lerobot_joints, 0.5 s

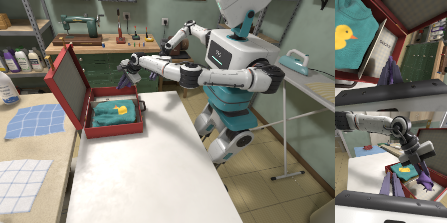R joints 75 88 -95 130 144 -13 -64, 432 -162 189, 52 79 -34, 81 -58 -12, 9. L joints 89 -12 -96 48 -93 49 97, 610 -213 125, 37 -46 -81, 45 -67 59, 10. Torso joints 345. Base. Camera 618 729 681, -24 -74 -63, -96 26 7
{"right_j1.pos": 74.5, "right_j2.pos": 88.4, "right_j3.pos": -94.8, "right_j4.pos": 130.3, "right_j5.pos": 143.5, "right_j6.pos": -13.4, "right_j7.pos": -63.9, "right_grip.pos": 7, "left_j1.pos": 88.9, "left_j2.pos": -12.4, "left_j3.pos": -96.5, "left_j4.pos": 47.6, "left_j5.pos": -93.3, "left_j6.pos": 49.0, "left_j7.pos": 97.3, "left_grip.pos": 8, "t1.pos": 344.6, "forward.pos": 0.0, "left.pos": 0.0, "turn_left.pos": 0.0}

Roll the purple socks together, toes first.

{"right_j1.pos": 70.8, "right_j2.pos": 88.4, "right_j3.pos": -90.9, "right_j4.pos": 130.4, "right_j5.pos": 142.5, "right_j6.pos": -13.3, "right_j7.pos": -102.7, "right_grip.pos": 7, "left_j1.pos": 87.3, "left_j2.pos": -12.8, "left_j3.pos": -97.2, "left_j4.pos": 47.0, "left_j5.pos": -94.0, "left_j6.pos": 47.6, "left_j7.pos": 97.2, "left_grip.pos": 6, "t1.pos": 344.6, "forward.pos": 0.0, "left.pos": 0.0, "turn_left.pos": 0.0}
